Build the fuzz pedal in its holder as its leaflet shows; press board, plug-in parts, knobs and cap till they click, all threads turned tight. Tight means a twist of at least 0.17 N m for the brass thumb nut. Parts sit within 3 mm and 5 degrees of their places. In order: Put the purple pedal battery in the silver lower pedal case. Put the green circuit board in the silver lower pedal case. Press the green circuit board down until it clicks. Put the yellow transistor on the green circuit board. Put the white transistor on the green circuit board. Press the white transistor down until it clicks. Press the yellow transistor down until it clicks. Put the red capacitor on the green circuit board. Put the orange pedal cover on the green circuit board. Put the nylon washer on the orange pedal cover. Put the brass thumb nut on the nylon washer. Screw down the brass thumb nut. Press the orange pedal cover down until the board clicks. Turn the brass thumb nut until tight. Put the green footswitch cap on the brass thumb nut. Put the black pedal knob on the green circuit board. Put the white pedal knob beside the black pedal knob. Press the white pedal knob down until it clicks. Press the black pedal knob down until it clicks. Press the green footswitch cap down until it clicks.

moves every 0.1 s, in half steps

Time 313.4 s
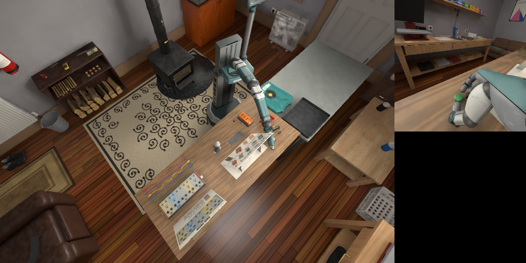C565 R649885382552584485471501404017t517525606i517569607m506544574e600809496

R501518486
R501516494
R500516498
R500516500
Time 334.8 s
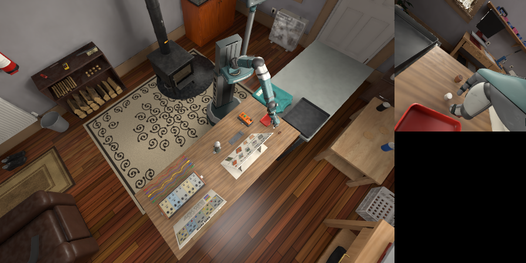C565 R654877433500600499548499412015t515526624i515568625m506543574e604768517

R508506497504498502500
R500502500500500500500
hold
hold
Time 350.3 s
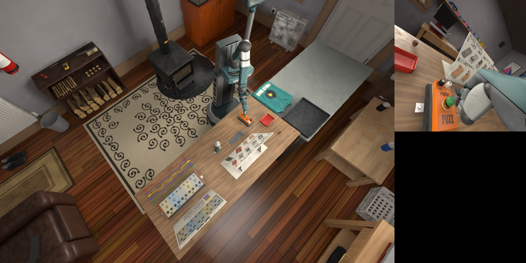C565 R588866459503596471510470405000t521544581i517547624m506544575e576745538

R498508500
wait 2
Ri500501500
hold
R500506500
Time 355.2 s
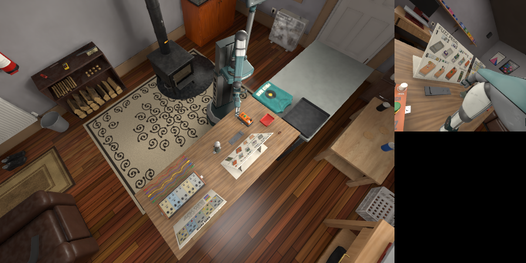C565 R565843453497596471492471405096t515488623i521601626m504606626e570738556

done
